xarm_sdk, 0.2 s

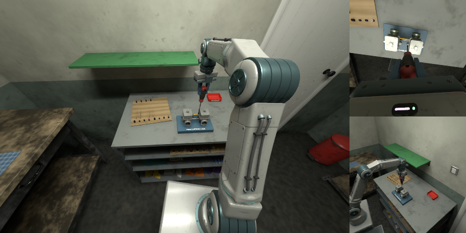R 583 78 289, -4 -2 -100, 42 -91 0, 31. Camera 4 161 671, 69 9 -72, 13 -99 0
arm.set_servo_cartesian([582.7, 77.7, 288.5, -179.8, 2.6, 24.6])
arm.set_gripper_position(242)

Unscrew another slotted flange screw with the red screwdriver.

arm.set_servo_cartesian([579.2, 75.4, 287.4, -179.8, 3.4, 24.6])
arm.set_gripper_position(175)
